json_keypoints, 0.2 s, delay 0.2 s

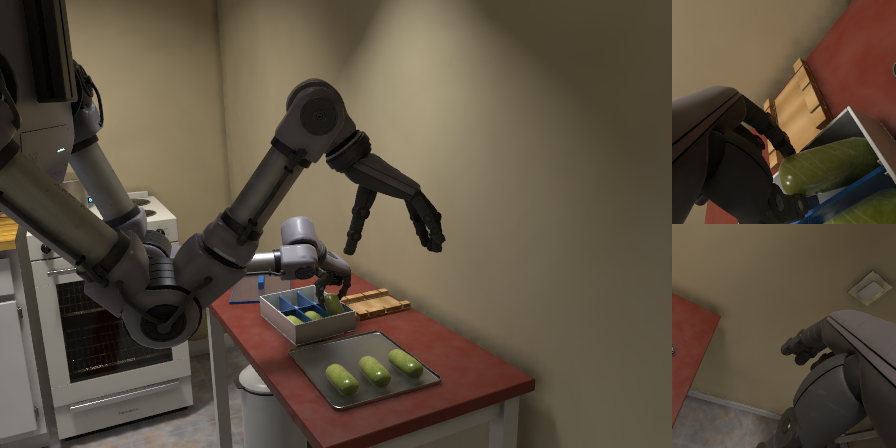R 549 -83 337, 0 -1 -100, 100 1 0, 96, tips 15 -12 123, 26 105 124, 5 106 125, -16 106 122, -40 102 103. L 545 427 70, -9 36 -93, -90 -42 -7, 20, tips 14 -21 124, 22 -67 125, 5 -45 63, -12 -43 55, -28 -40 51. Base. Camera 336 -833 553, 17 96 -23, 98 -18 -2
{"right": {"points": [548.8, -81.8, 457.3, 491.2, -84.1, 337.1, 607.2, -82.9, 337.5], "thumb": [15.0, -12.0, 123.1], "index": [25.9, 105.4, 124.4], "middle": [5.0, 106.3, 125.3], "ring": [-16.1, 106.2, 121.7], "little": [-39.7, 102.0, 103.2]}, "left": {"points": [556.0, 384.2, 181.5, 526.8, 418.6, 68.5, 563.1, 435.4, 71.4], "thumb": [14.4, -20.8, 124.3], "index": [22.3, -67.3, 125.5], "middle": [5.0, -44.6, 62.7], "ring": [-11.8, -42.7, 55.4], "little": [-27.7, -40.0, 51.0]}, "base": [0.0, 0.0, 0.000]}

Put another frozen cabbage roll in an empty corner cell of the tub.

{"left": {"points": [555.5, 383.7, 182.9, 525.2, 417.1, 69.6, 564.3, 435.2, 72.8], "thumb": [14.2, -18.8, 124.5], "index": [22.5, -70.3, 125.7], "ring": [-11.5, -41.9, 56.0], "little": [-27.5, -40.1, 50.9]}}
